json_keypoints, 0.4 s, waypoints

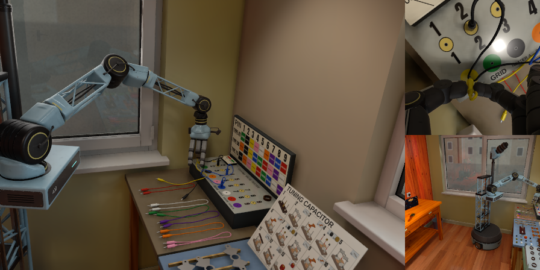R 685 566 875, 7 -9 -99, -25 -97 7, 6, tips 0 -19 157, 30 103 174, 0 10 160, -30 99 175. Base. Camera 609 -1118 1631, 4 93 -35, 100 -2 8
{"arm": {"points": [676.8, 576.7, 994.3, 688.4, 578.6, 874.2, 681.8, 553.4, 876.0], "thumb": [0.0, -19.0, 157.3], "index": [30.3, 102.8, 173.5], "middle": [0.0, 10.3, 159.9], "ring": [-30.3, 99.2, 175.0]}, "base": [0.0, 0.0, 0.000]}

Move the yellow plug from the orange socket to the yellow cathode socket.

{"arm": {"points": [667.2, 588.8, 993.7, 678.2, 588.2, 873.8, 673.1, 568.9, 875.1], "thumb": [0.0, -6.2, 150.2], "index": [30.3, 108.2, 169.8], "middle": [0.0, -10.4, 146.5], "ring": [-30.3, 99.0, 175.1]}, "base": [0.0, 0.0, 0.001]}
